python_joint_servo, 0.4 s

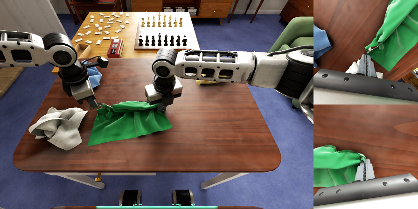R joints 73 18 -93 92 73 -82 55, 416 -21 814, 0 1 -100, 35 -93 -1, 3. L joints 98 51 -117 110 88 -68 -4, 407 223 856, 0 -1 -100, -89 -46 0, 2. Torso joints 398. Base. Head 0 54. Camera 112 0 1261, 58 0 -81, 0 -100 0
right.servo_j([1.267, 0.311, -1.617, 1.604, 1.274, -1.433, 0.956])
right.gripper.move(0.003)
left.servo_j([1.707, 0.892, -2.042, 1.924, 1.529, -1.193, -0.073])
left.gripper.move(0.002)
torso.move(0.398)
base.move(0.000, 0.000, 0.000)
head.move(0.000, 0.950)

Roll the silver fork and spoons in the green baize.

right.servo_j([1.263, 0.310, -1.623, 1.597, 1.268, -1.433, 0.958])
right.gripper.move(0.000)
left.servo_j([1.711, 0.902, -2.041, 1.923, 1.534, -1.198, -0.089])
left.gripper.move(0.000)
head.move(0.002, 0.952)
